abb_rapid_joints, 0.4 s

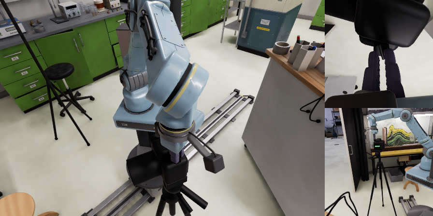R joints -43 31 -23 71 -18 97 109, 543 276 1209, 0 0 -100, -89 45 0, 8. Torso joints 575. Base. Camera 772 310 1565, -72 -18 -67, -20 98 -6
MoveAbsJ [-43.4,30.5,-23.1,71.4,-17.8,96.6,108.6], vmax, fine, tool0;
g_MoveTo 8.0;
Set_torso [575.2];
Set_base [0.0,0.0,0.0];

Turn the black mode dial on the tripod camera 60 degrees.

MoveAbsJ [-44.3,29.3,-23.2,67.3,-21.4,103.5,107.2], vmax, fine, tool0;
g_MoveTo 48.0;
Set_base [-0.1,0.1,0.0];
